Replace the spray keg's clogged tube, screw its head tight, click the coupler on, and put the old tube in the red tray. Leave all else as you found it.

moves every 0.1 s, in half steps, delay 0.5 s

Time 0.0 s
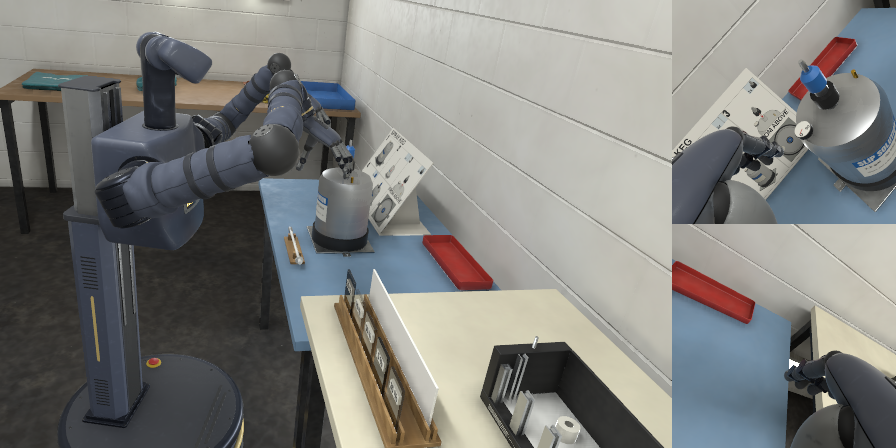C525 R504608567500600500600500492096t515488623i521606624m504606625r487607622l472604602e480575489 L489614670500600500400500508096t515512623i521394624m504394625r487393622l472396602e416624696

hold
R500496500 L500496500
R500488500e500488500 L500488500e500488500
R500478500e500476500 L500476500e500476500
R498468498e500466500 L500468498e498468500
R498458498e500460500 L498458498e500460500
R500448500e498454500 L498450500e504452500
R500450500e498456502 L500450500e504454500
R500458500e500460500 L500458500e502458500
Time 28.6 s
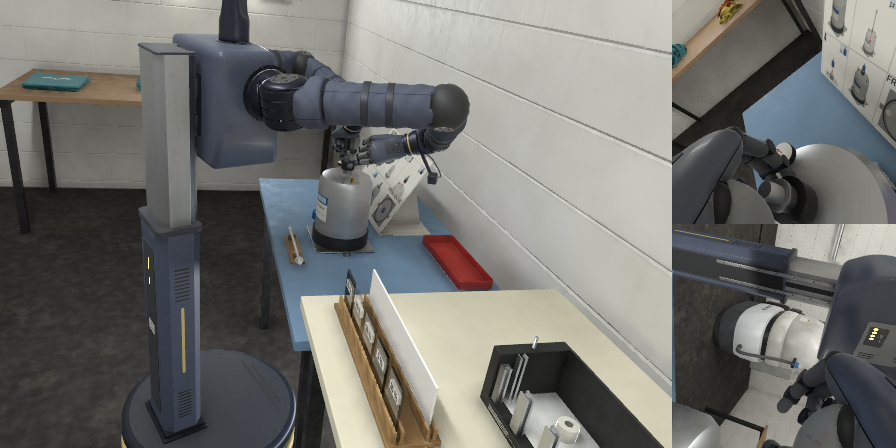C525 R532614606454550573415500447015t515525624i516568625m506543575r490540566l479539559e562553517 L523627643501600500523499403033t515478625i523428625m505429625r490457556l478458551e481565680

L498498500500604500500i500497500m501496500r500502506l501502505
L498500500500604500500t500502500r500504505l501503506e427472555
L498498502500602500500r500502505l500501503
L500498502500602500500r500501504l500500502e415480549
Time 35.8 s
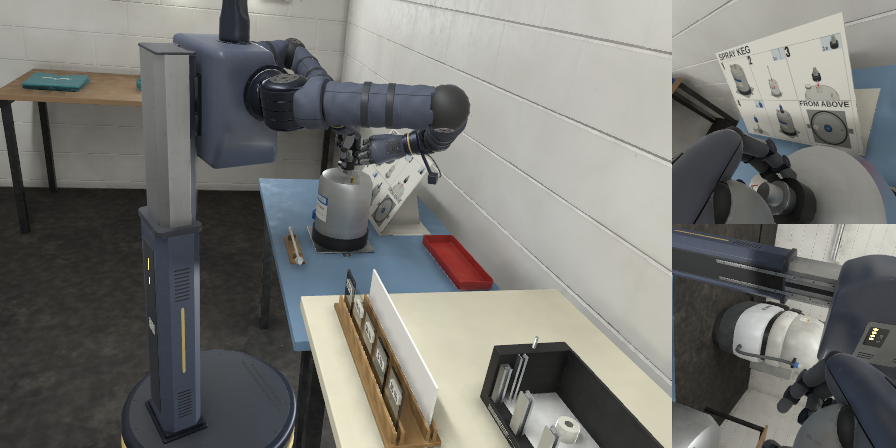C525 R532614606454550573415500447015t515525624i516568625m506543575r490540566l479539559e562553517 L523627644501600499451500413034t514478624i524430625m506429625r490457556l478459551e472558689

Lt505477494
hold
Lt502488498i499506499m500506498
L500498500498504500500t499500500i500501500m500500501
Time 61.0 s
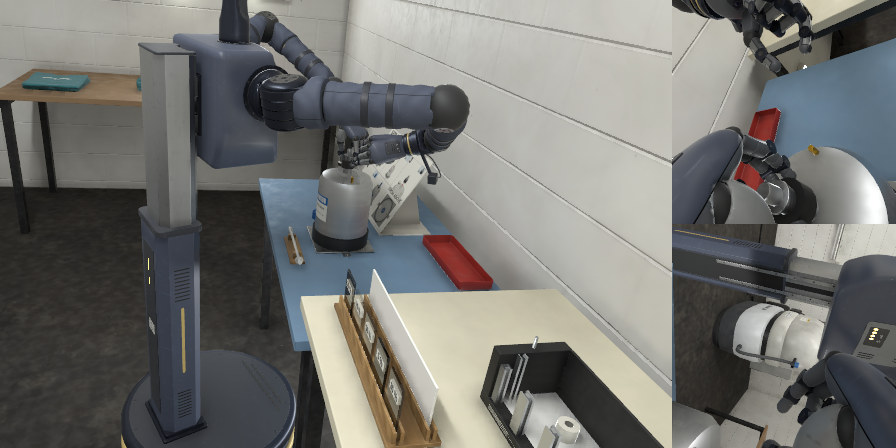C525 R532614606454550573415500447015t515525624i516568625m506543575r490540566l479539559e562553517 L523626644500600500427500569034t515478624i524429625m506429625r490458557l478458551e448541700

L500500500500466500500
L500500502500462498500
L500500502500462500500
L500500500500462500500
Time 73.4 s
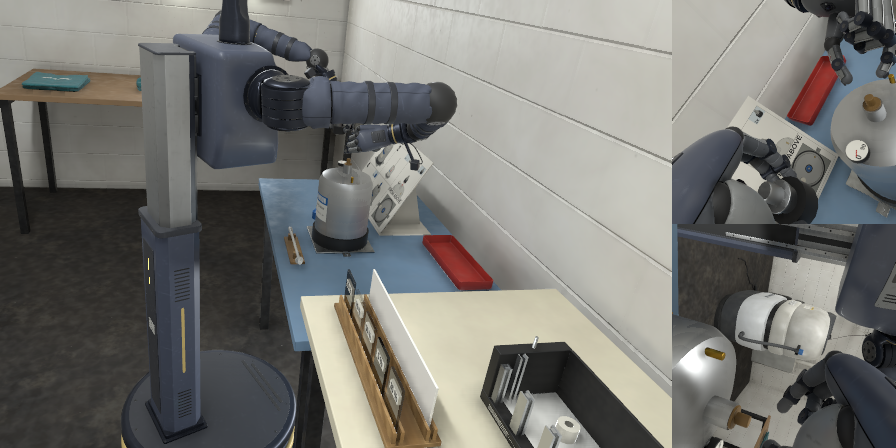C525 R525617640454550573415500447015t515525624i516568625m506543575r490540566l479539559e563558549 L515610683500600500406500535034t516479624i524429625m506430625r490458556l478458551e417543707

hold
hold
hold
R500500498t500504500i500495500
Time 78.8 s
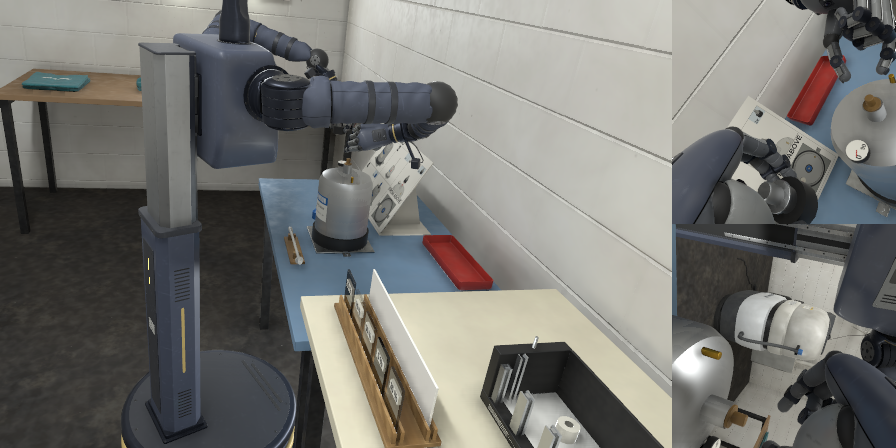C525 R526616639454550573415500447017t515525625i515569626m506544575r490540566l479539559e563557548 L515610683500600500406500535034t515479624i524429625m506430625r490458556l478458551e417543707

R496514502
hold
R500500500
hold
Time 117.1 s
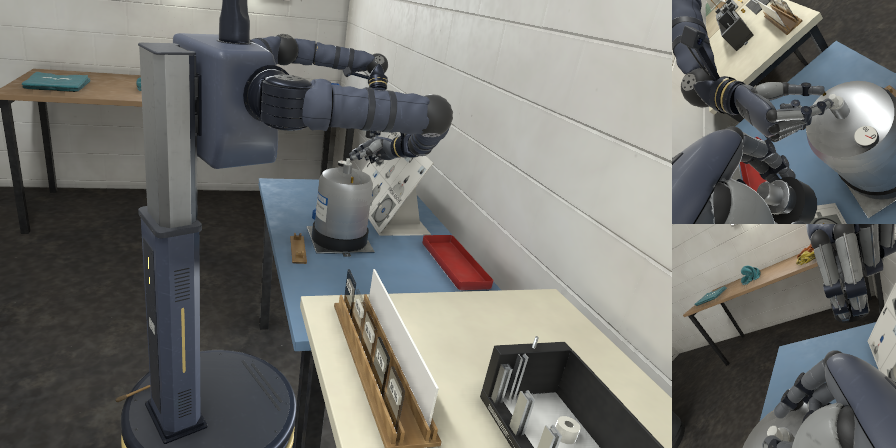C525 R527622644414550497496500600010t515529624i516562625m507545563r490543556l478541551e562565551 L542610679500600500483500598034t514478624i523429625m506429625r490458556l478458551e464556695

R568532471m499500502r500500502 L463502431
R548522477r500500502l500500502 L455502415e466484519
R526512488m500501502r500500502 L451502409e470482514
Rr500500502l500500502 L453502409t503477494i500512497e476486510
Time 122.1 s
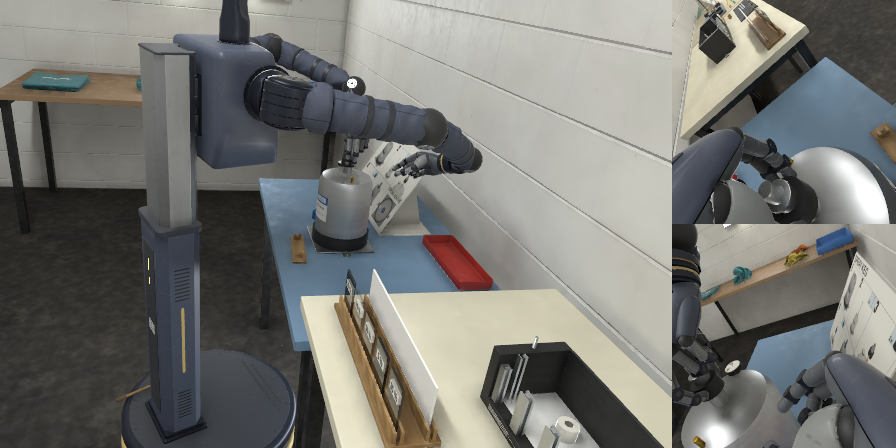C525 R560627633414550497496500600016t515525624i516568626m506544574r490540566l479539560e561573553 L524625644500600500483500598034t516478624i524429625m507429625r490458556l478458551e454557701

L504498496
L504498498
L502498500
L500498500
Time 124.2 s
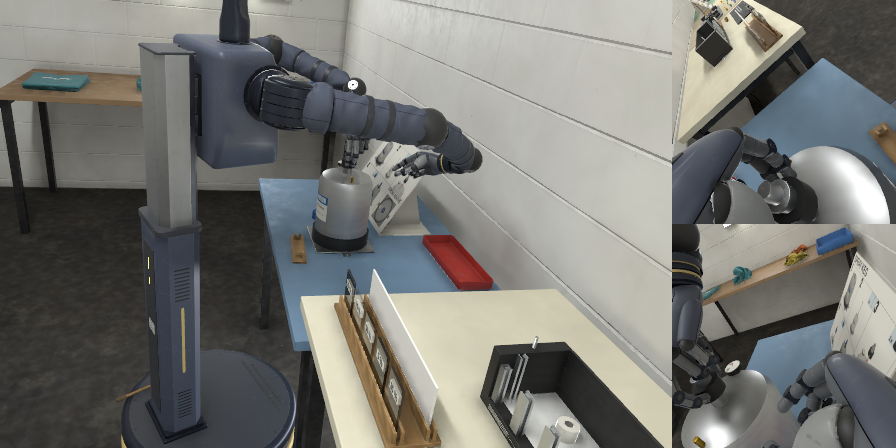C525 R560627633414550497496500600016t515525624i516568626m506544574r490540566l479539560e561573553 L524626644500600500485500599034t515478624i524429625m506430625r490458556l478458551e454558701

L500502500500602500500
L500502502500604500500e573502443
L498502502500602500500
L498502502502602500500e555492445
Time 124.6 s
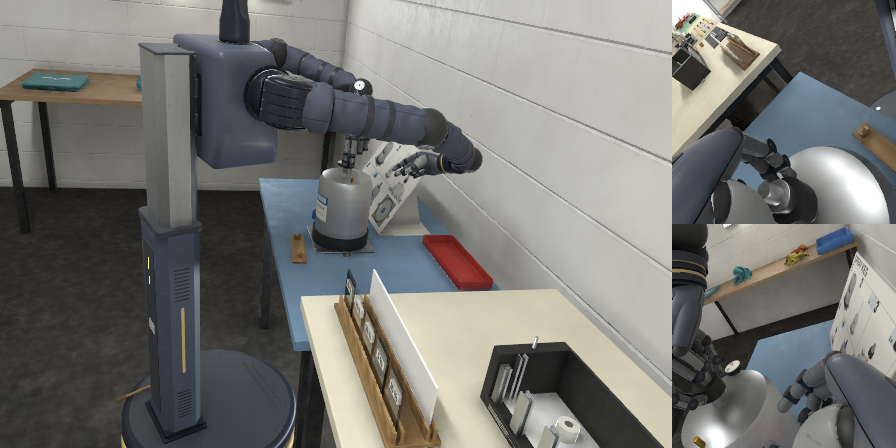C525 R560627633414550497496500600016t515525624i516568626m506544574r490540566l479539560e561573553 L524626644500600500509500600034t515478624i524429625m506429625r490458556l478458551e458560699

L500502502502604500500
L500502502502604500500e537484455
L500502502502602500500
L500502504502596500500t501477494i497513497e520478474
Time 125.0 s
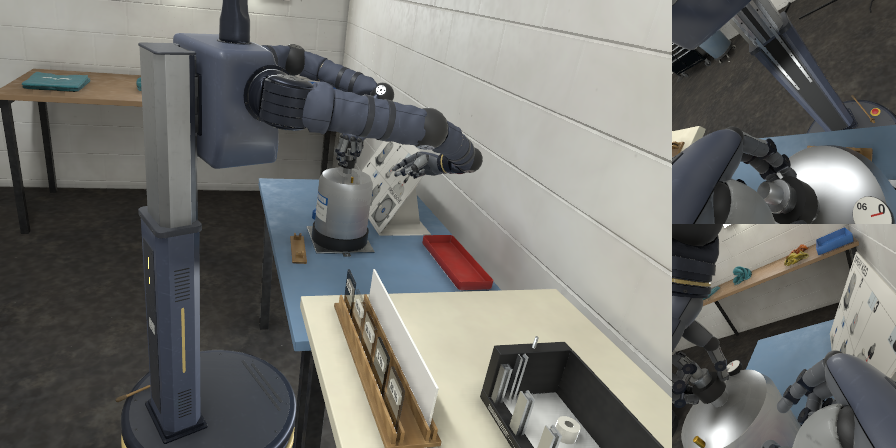C525 R560627632414550497496500600016t515525624i516568626m506544574r490540566l479539560e561573553 L524626643501600499568500573034t516478624i524429625m506430625r490458556l478458551e473562688

L500502504502558502500
L502502502502520500500
hold
hold
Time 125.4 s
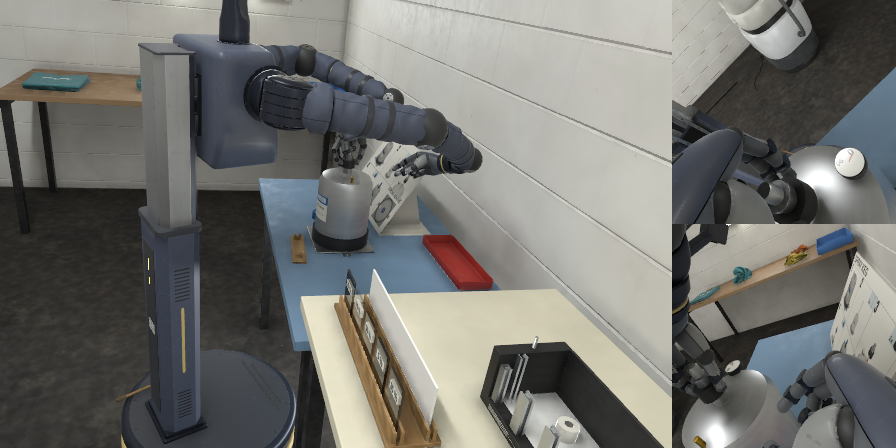C525 R560626632414550497496500600016t515525624i516568626m506544574r490540566l479539560e561573553 L523626643500600499600499494034t515478624i524429625m506430625r490458556l478458551e483560677

L500500500500500500500
hold
hold
hold
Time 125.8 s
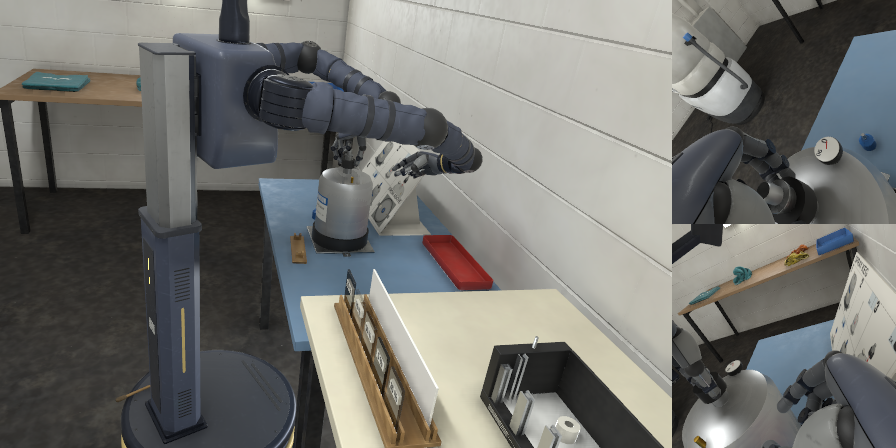C525 R560626632414550497496500600016t515525624i516568626m506544574r490540566l479539560e561573553 L523626643500600500591500459034t515478624i523429625m506430625r490458556l478458551e485557674

hold
L500500500
hold
hold
Lt501478495i499512498
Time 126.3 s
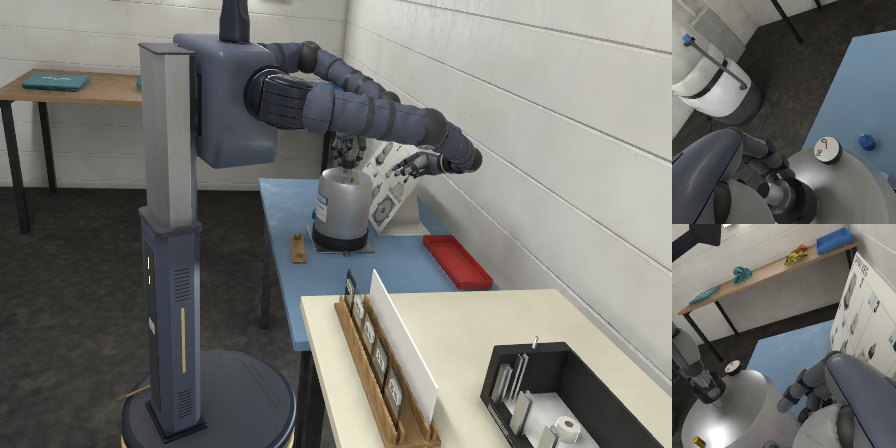C525 R560627633414550497496500600016t515525624i516568626m506544574r490540566l479539560e561573553 L523626643500600500591500458034t515478624i523429625m506430625r490458556l478458551e485557674

L500502502500496500500t500490498i500506499m500505498
L500502502500492500500t500501500i499500500m500499500
L502502502500484500500t500501500i499498500m500498500
L502502502500470500500t501502500i500497500m500497500
L500502502500440500500t501503500i500496500m500497500
L500502500500410500500t501505500i500494500m500494500r500501502l500501502e480516524
L500500500498398498500t500504500i500496500r500501504l500501503
L498498500498396498500i501498500m500497500r501503505l500501503e461512549
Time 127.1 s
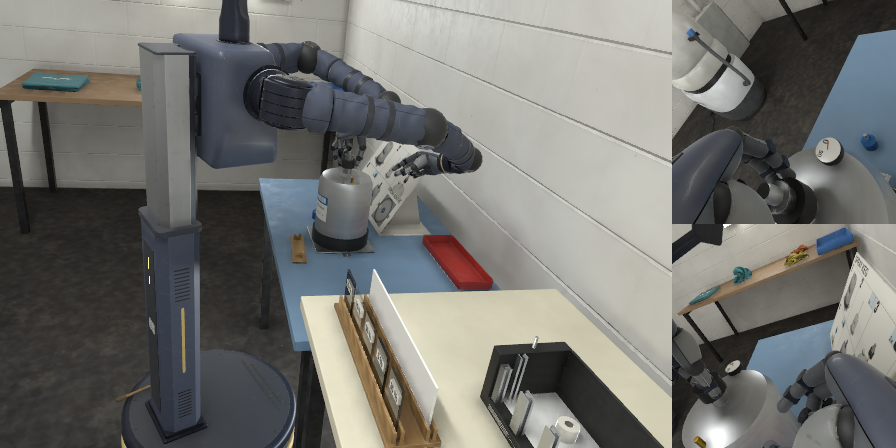C525 R560626632414550497496500600016t515525624i516568626m506544574r490540566l479539560e561573553 L523626644500600500592500461036t514480624i523429625m506429625r490458556l478458551e485557674

L498498500500394500500r500501506l501502505
L498500500500394500500l501501503e441502559
L498500500498396498500r500499503l500500503
L500498500498396498500r500500502l500500502e421494561
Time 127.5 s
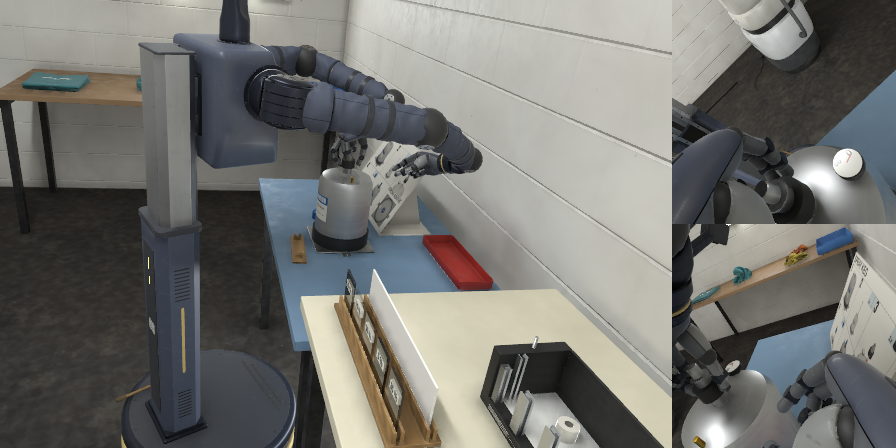C525 R560627632414550497496500600016t515525624i516568626m506544574r490540566l479539560e561573553 L524626644500600501600500504044t515483624i523424626m506424625r490458557l478458551e483560677

L498498500498394498500r500500502
L498498500500394498500e417480547
L498498500500398498500l501500501e427464535
L500498498498404498500
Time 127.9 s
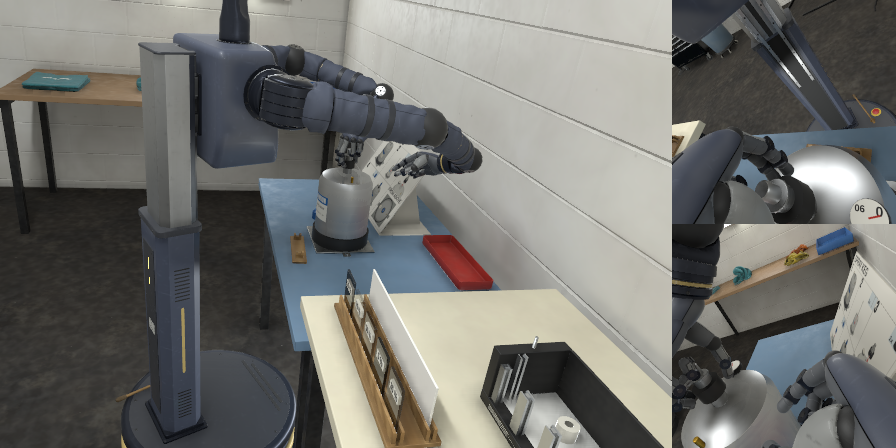C525 R560627633414550497496500600016t515525624i516568626m506544574r490540566l479539560e561573553 L524626644500600501558499581049t515485624i524422626m506421625r490460564l478460557e473562688

L500498496498422498500e468438506
L498498498500442498500l500501501
L500498498500452498500e500430486
L500500498500454500500
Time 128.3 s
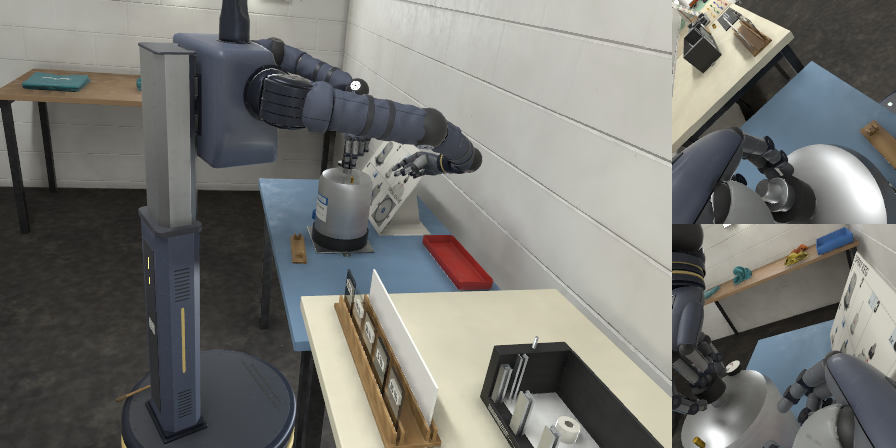C525 R560627633414550497496500600016t515525624i516568626m506544574r490540566l479539560e561573553 L524626644499600501482499598049t515485624i524422626m506421625r490460566l478460558e456560700

L500498500500456500500
L498500498500460500500e516444472
L496500498500464502500
L498500500498464500500e486530518
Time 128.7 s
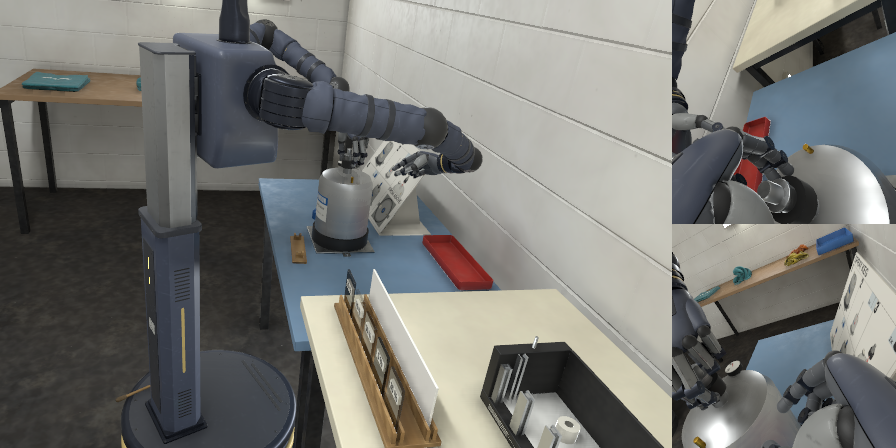C525 R560626633414550497496500600016t515525624i516568626m506544574r490540566l479539560e561573553 L524626644500600500433500574049t515485624i524422626m506421625r490460566l479461560e448547702

L500498502500464500500e480558530
L502500502500464500500e486560526
L502500500500454500500e494562520
L500500500502430500500
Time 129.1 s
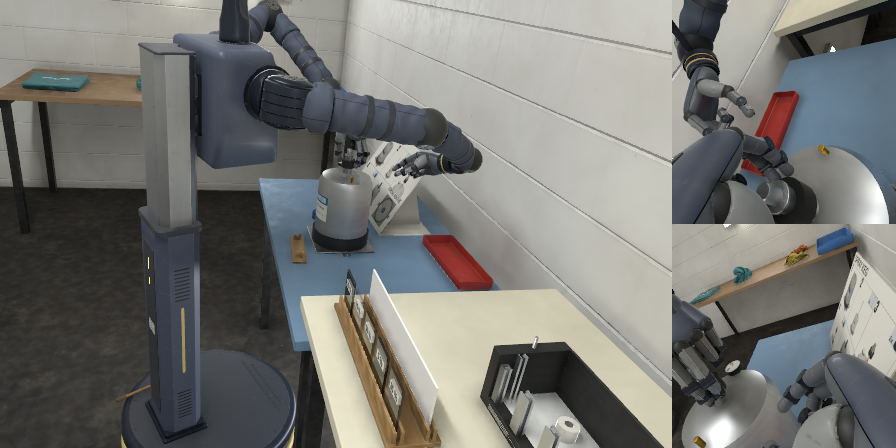C525 R560627632414550497496500600016t515525624i516568626m506544574r490540566l479539560e561573553 L523626643500600501413499550049t515485624i524422626m506421625r490460566l479461560e451532696

L500498500502410500500
L502498498500402498500
L502500498500396500500e583516459
L500500498500394500500e589510447
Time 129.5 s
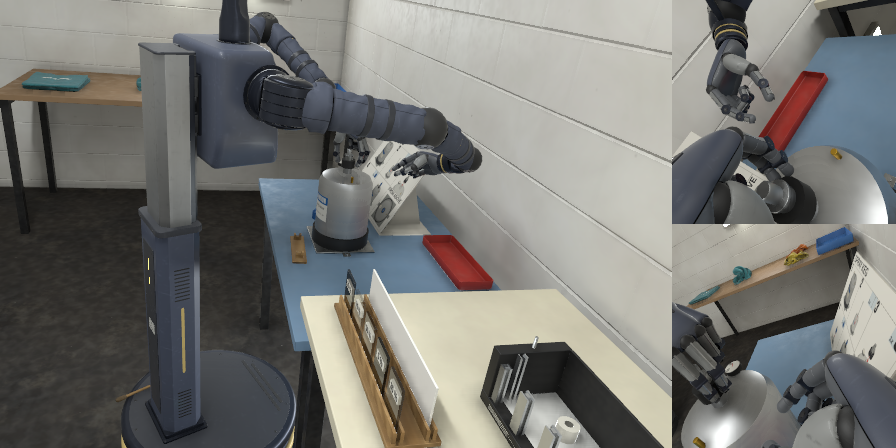C525 R560626633414550497496500600016t515525624i516568626m506544574r490540566l479539560e561573553 L523626644499600500403499524049t515485624i524422626m506421625r490460566l479461560e448542701

L500500498502394502500e587502439
L500502498502394502500
L500500498502394502500e567522441
L498502498500396504500e557496441
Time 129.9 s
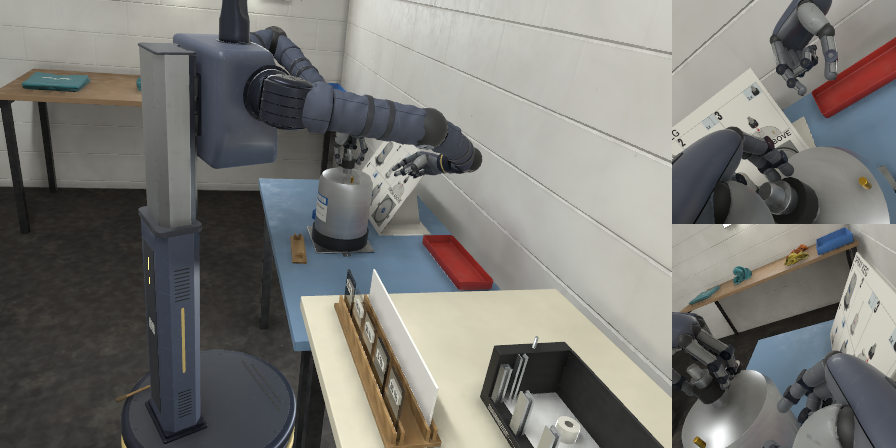C525 R560627633414550497496500600016t515525624i516568626m506544574r490540566l479539560e561573553 L523626644500600499410500457049t515485624i524422626m506421625r490460566l479461560e456552699

L498502498500406502500e545472445
L498500498500444502500
L500498500500482502500
hold
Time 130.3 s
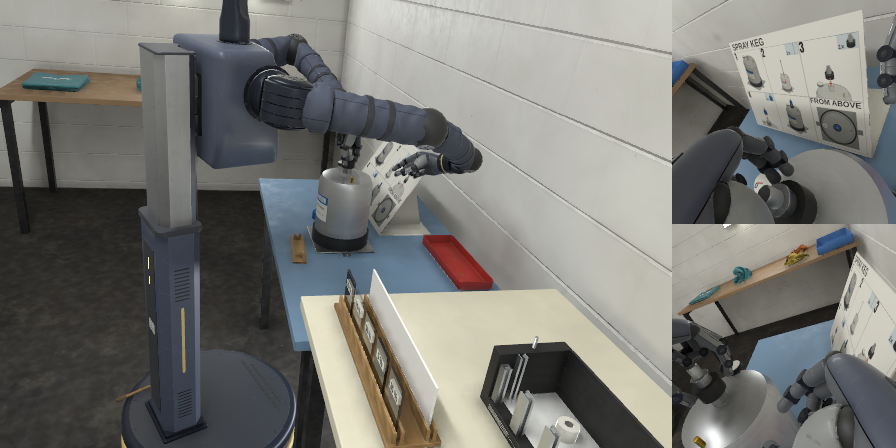C525 R560627632414550497496500600016t515525624i516568626m506544574r490540566l479539560e561573553 L524626644501600500469500405049t515485624i524422626m506421625r490460566l479461560e473554687

L498500502500500500500
hold
L500500498
hold
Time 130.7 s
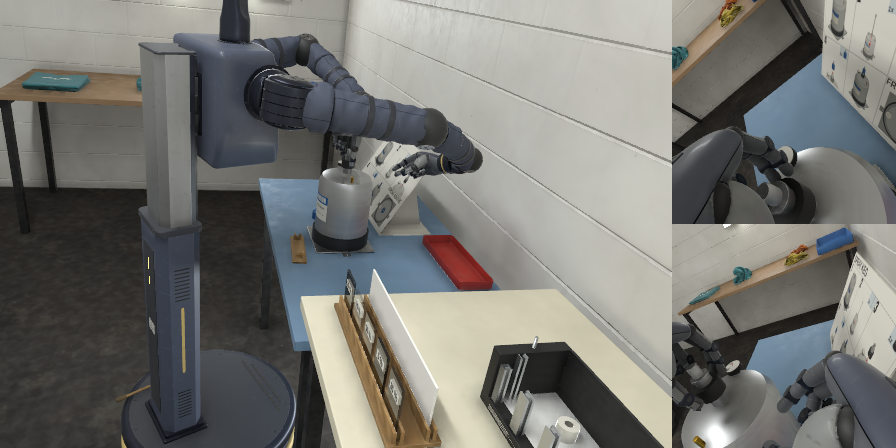C525 R560627632414550497496500600016t515525624i516568626m506544574r490540566l479539560e561573553 L524626644500600500523500403049t515485624i524422626m506421625r490460566l479461560e482552677

Lt500499500i500501500m500501500
Lt500495500i500505500m500505500
L500500500500502500500
L500500500500508500500t500495500i500506500m500505500
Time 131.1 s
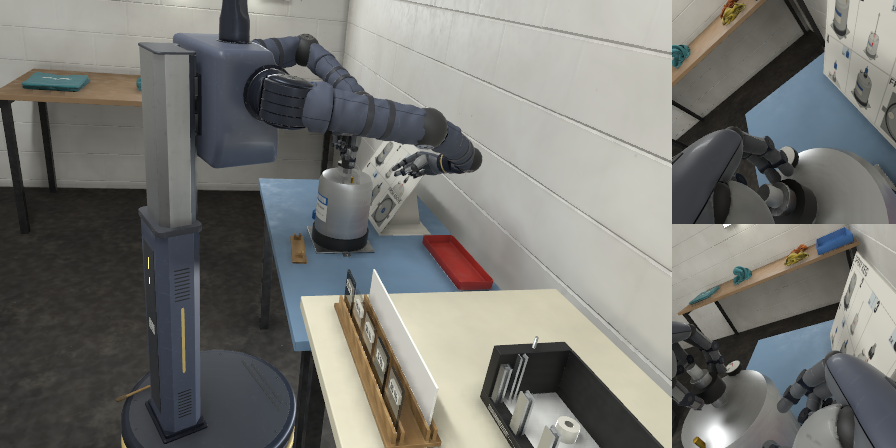C525 R560627633414550497496500600016t515525624i516568626m506544574r490540566l479539560e561573553 L524626644500600500524500403049t515485624i524422626m506421625r490460566l479461560e482552677

L500500500500512500500t500496500i500506500m500505500
L498500500500518500500t500496500i500506500m500505500
L498500500500528500500t500501500i500501500m501500500
L500500500500554500500t500491499i499505499m500503499r500500499l500500499
L500500500500582500500t500482496i499509498m500507498r500500497l501500497e466470531
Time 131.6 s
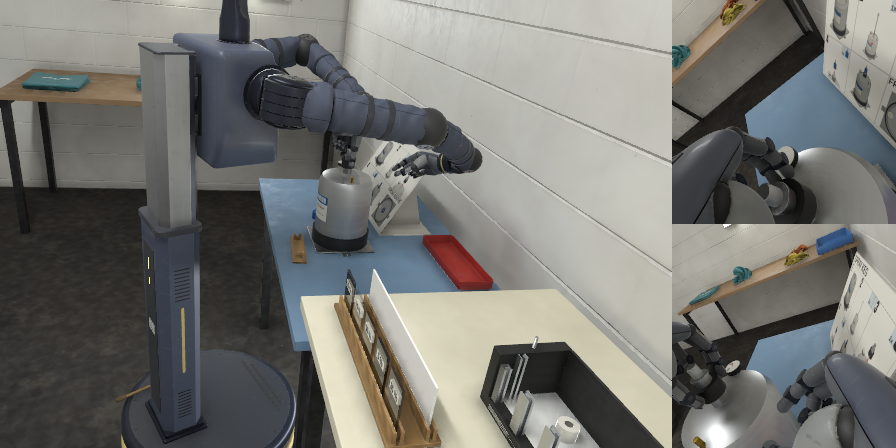C525 R560627633414550497496500600016t515525624i516568626m506544574r490540566l479539560e561573553 L524626644500600500523500403042t515482624i524426626m506425625r490460566l479461560e482552677

L498500500500598500500t501476494i499512497m499510497
L498498500500604500500t500477494r500500497l501499497e441470549
L498498502500604500500t500476494i498513497m500511497r500500497l501499497
L498498502500604500500e421482555
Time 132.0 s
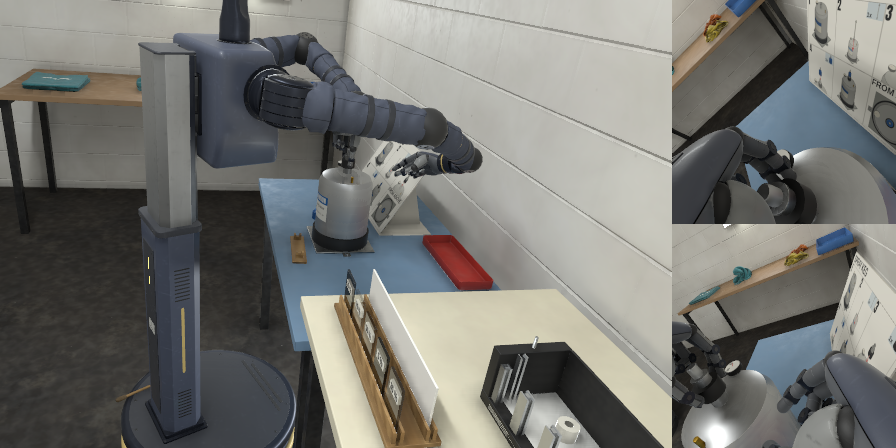C525 R560627633414550497496500600016t515525624i516568626m506544574r490540566l479539560e561573553 L523626644500600500508500400037t516481625i524429626m506428626r490460566l479461560e481551678

L498498502498604500500r500500497l500500498e415484551
L498500502498604500500
L498500502498598498500m499511496r500499497l500500498e434478527
L498500502498588500500
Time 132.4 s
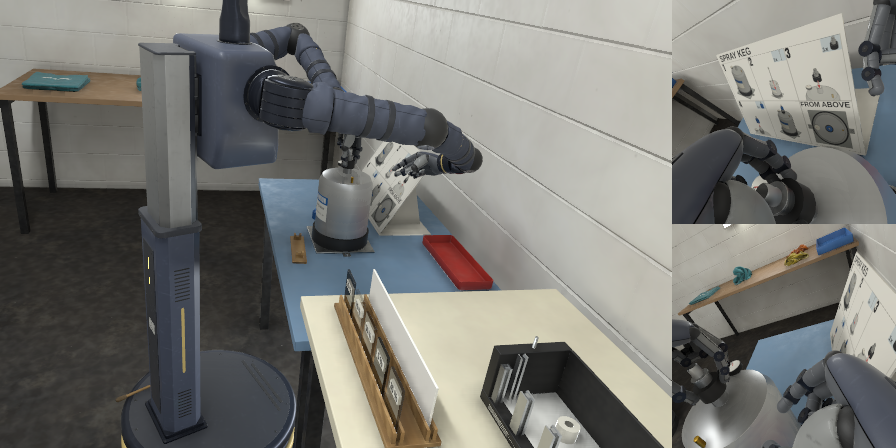C525 R560627632414550497496500600016t515525624i516568626m506544574r490540566l479539560e561573553 L524626644500600500451500413034t516479624i524430626m506429625r490460563l479461557e472545687

L498500502500578500500
L500500502498554500500t499477494i499514496r500499498l500499499e506442474
L500500502498534500500
L500500504500524500500
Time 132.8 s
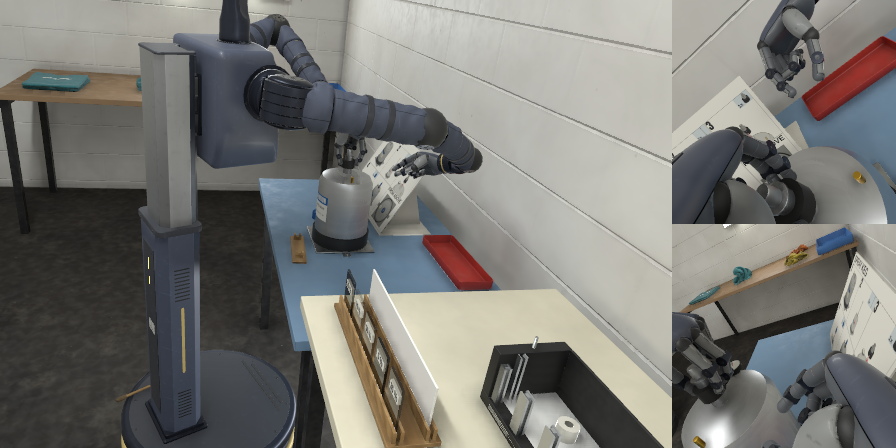C525 R560627632414550497496500600016t515525624i516568626m506544574r490540566l479539560e561573553 L524626643499600501401499485034t516479624i524430626m506429625r490460560l479460554e455542698

L502498504500522500500r499499499l500499499e512476482
L502498504500522500500
L502500504500522500500
L502498504500524500500
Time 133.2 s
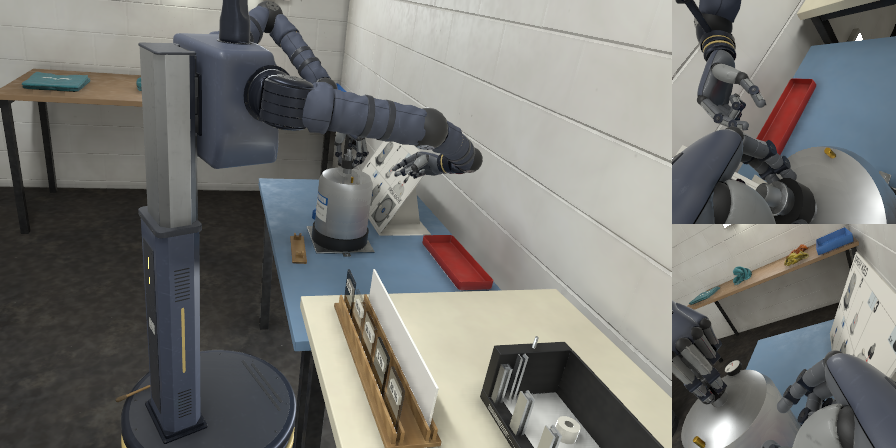C525 R560627632414550497496500600016t515525624i516568626m506544574r490540566l479539560e561573553 L523626643500600500409499540034t516478624i524430626m506429625r490459557l479460552e451532696

L502498504500524500500
L502500504500530500500
L502500504500548500500
L502498504498564500500e506578514
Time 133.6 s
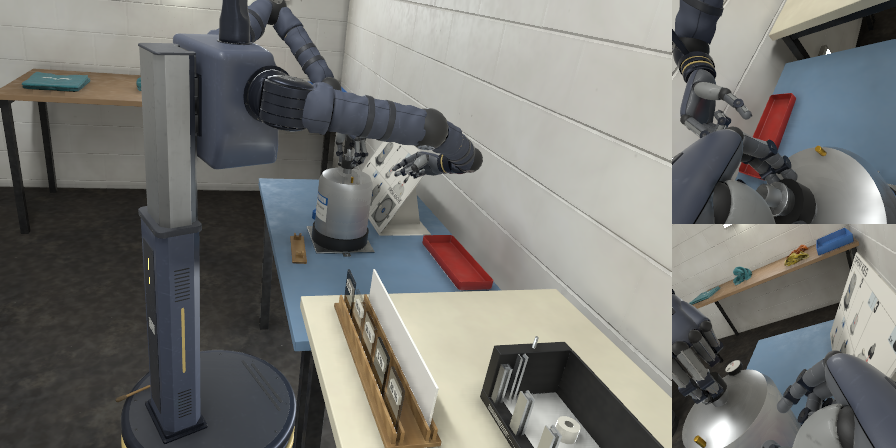C525 R560626632414550497496500600016t515525624i516568626m506544574r490540566l479539560e561573553 L523626643500600501416499555034t515479625i525431626m506429625r490458556l478459551e453528693

L502500504498578502500
L504500504500592502500e548556485
L504500504500600500500
L504500502498604500500e575528459
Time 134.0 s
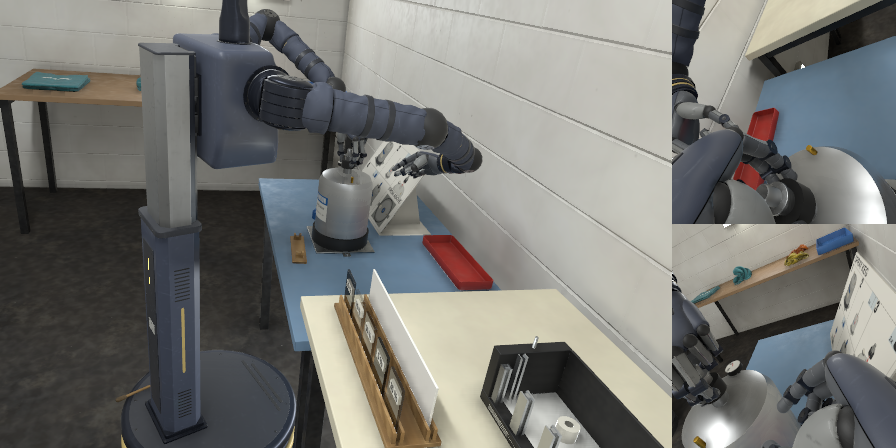C525 R560626632414550497496500600016t515525624i516568626m506544574r490540566l479539560e561573553 L523626643500600501431499572034t515479625i525431625m506429625r490458556l478458551e449541700

L504500502498604502500
L504500502500604502500e577506443
L504498500502604500500
L504498500502604500500e567498439
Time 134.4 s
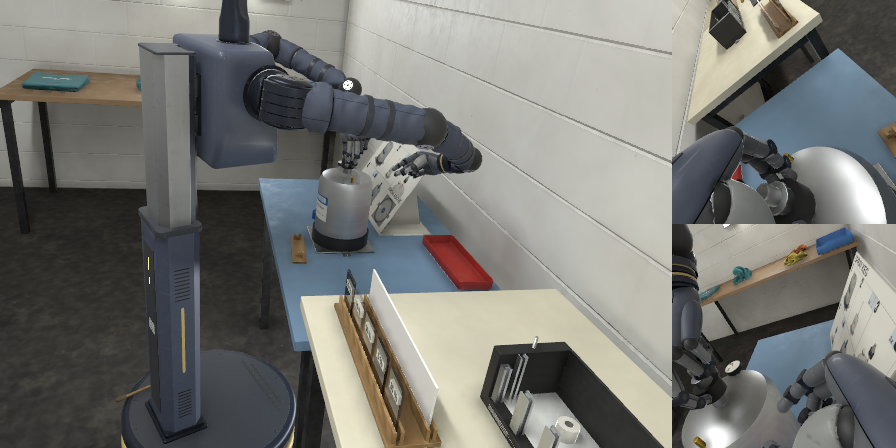C525 R560626633414551497496500600016t515525624i516568626m506544574r490540566l479539560e561573553 L523626644500600501482499598034t515478625i525430625m506429625r490458556l478458551e454556701

L502500500502604502500
L502498500502606502500e549488445
L502498498502606502500
L502498498502604500500e525478466
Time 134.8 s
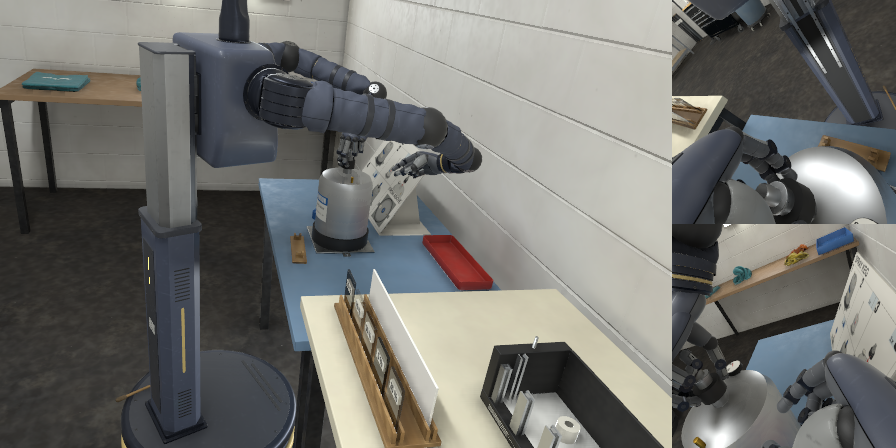C525 R560627633414550497496500600016t515525624i516568626m506544574r490540566l479539560e561573553 L523626644501600499557500582033t515478625i525430625m506429625r490458556l478458551e470560690

L500498498502584500500
L500498498502542502500
L500498498502512502500
hold
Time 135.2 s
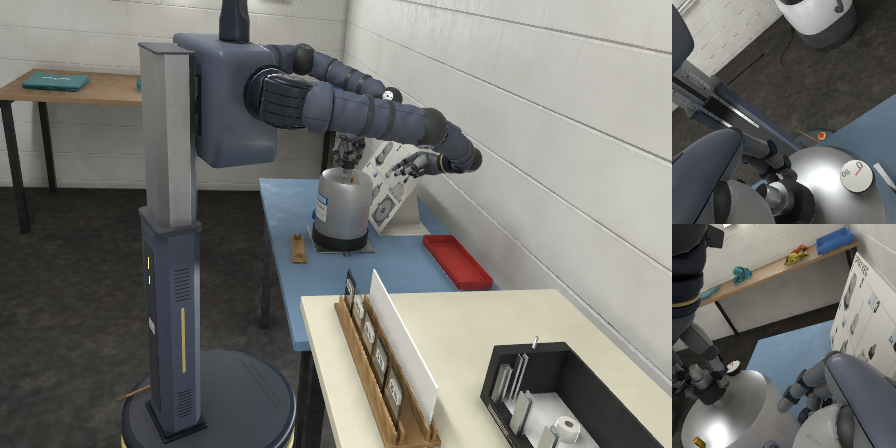C525 R560627633414550497496500600016t515525624i516568626m506544574r490540566l479539560e561573553 L523626644501600499597499526033t515478625i525430625m506429625r490458556l478458551e482559679

L500498498500500500500
hold
L500498498500498500500t501487497i499507498m500507498
L500498498500496500500t500499500i500501500m500501500
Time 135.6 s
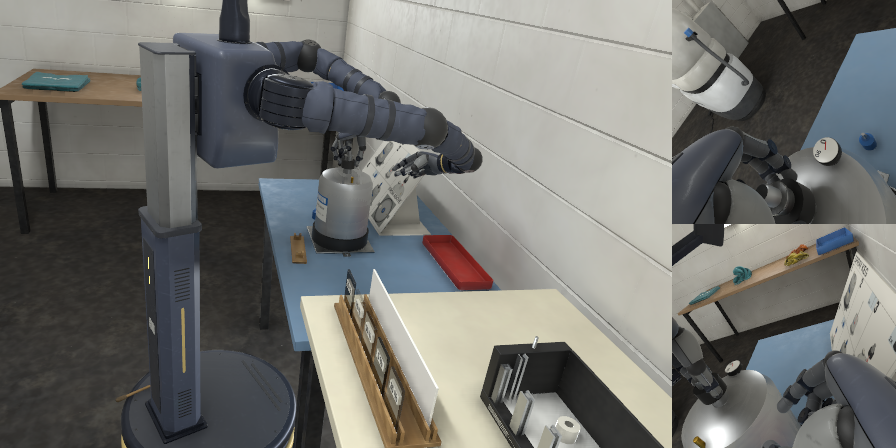C525 R560627633414550497496500600016t515525624i516568626m506544574r490540566l479539560e561573553 L524626644500600500591500459033t515478625i525430625m506429625r490458556l478458551e485556674

L500498498500490500500t500501500i500499500m500499500
L500498498500480500500t500502500i500498500m500498500
L500500498500460500500t500503500i500497500m500497500
L500500500500428500500t500506500i500492500m500493500r500501502l500501501e488510516
L500500502500404500500t500505500i499492500r500501504l500501504
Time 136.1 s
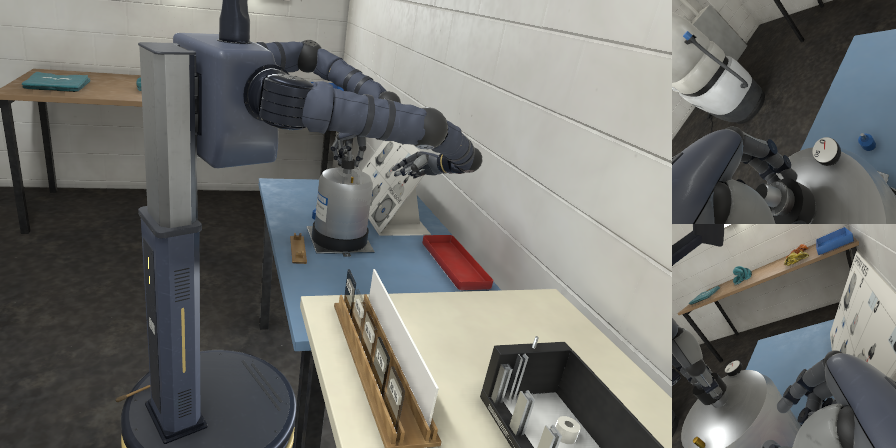C525 R560627633414550497496500600016t515525624i516568626m506544574r490540566l479539560e561573553 L524626644500600500591500459034t515479625i525430625m506429625r490458556l478458551e485556674

L498500502500394500500t500503500i499495500m500497500l500501503e465514543
L498502502500394500500i499499500r500501506l501501505
L498500502500396500500i500501500l501500503e443504557
L498498500498394498500t500499500i500501500r500501505l500500503
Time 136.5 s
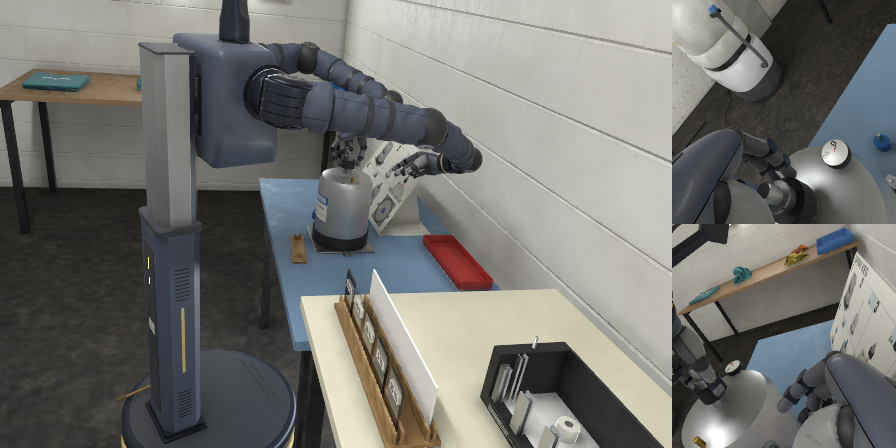C525 R560627632414550497496500600016t515525624i516568626m506544574r490540566l479539560e561573553 L524626643500600500599500483041t515482625i525426626m506425626r490458556l478458551e485558675

L498498500500394498500r500500502l500500502e425494561
L498500500500394500500r500500502
L500500500498394498500e417482551
L500500500498396498500l501500501
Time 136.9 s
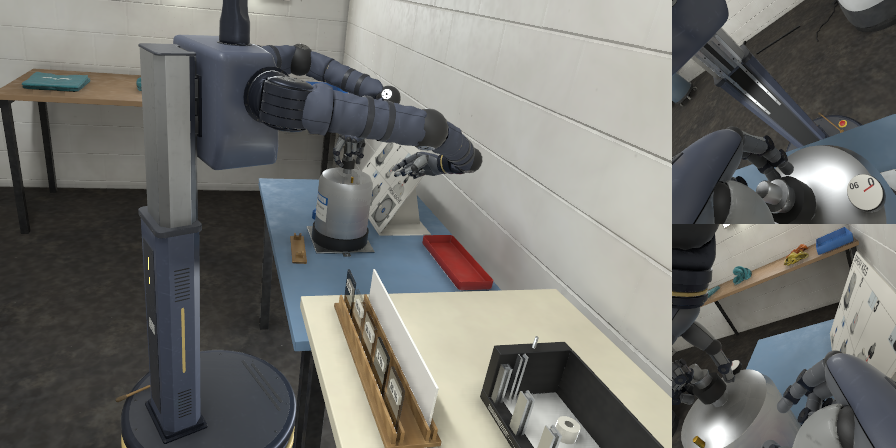C525 R560627633414550497496500600016t515525624i516568626m506544574r490540566l479539560e561573552 L524626644500600501581500558050t515486625i524420626m506420626r490459562l478460556e478561683

L498498500500398498500
L498498498500408498500l501501501e452442515
L498498498500428498500
L500500498500444498500
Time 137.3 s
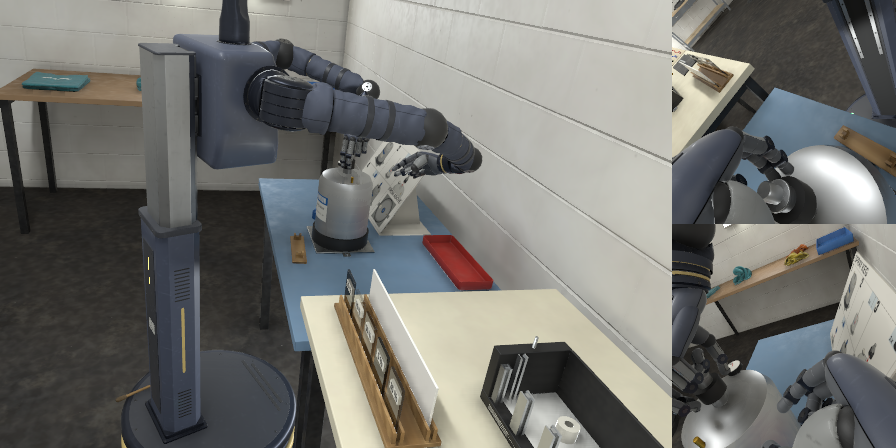C525 R560627633414550497496500600016t515525624i516568626m506544574r490540566l479539560e561573553 L524626644499600501513499599049t515485625i524421626m506421626r490460566l478460558e463560696

L500502498500450498500e512416472
L500500498500452498500e533384443
L500498500500462500500
L496498498500474502500
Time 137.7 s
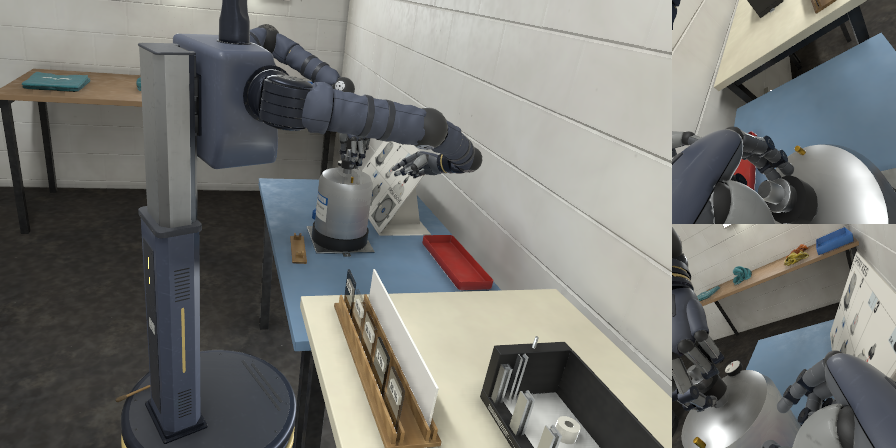C525 R560626633414550497496500600016t515525624i516568626m506544574r490540566l479539560e561573553 L524626644499600500444499583049t515485625i524421626m506421626r490460566l479461560e450551702

L498500498500476502500e506482488
L500500500498476500500
L500500504498476498500
L500500504500476500500
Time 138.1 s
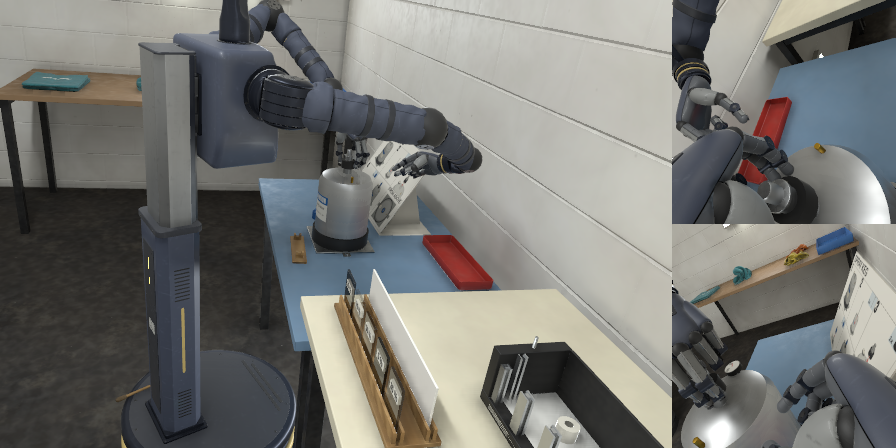C525 R560627633414550497496500600016t515525624i516568626m506544574r490540566l479539560e561573553 L524626644500600501418500557049t515485625i524421626m506421626r490460566l479461560e452532695

L502498500502476500500
L500498496502476500500
L500500498500468500500
L500502500500440500500e514540508
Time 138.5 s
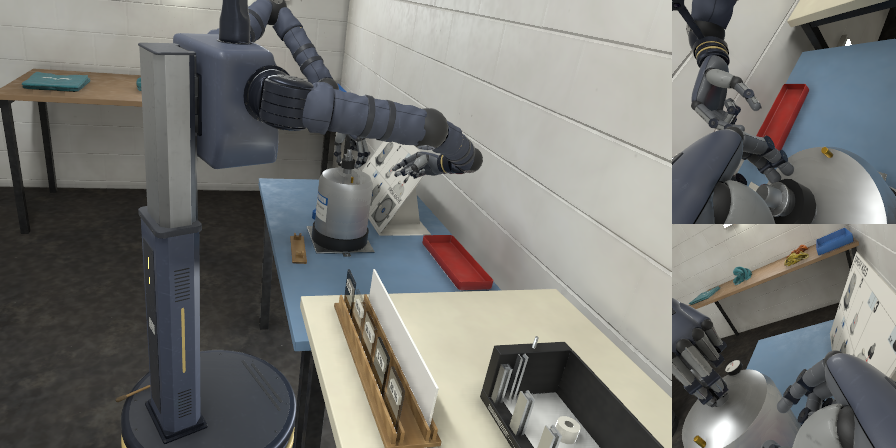C525 R560627632414550497496500600016t515525624i516568626m506544574r490540566l479539560e561573553 L523626643500600500409500541049t515485625i524421626m506421626r490460566l479461560e454527692

L500500502500410500500e542532489
L500498500500396500500
L502500496502394500500e581516457
L502500496502394500500
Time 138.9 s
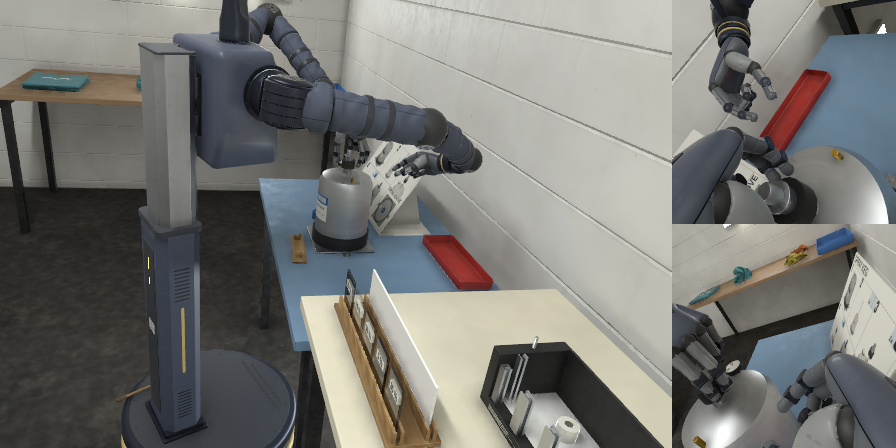C525 R560627632414550497496500600016t515525624i516568626m506544574r490540566l479539560e561573553 L523626644500600500403500523049t515485625i524421626m506421626r490460566l479461560e451535697

L500500498502394500500e579516445
L498502500500394502500
L498502500500394502500e561520445
L498502498500396502500e551518449
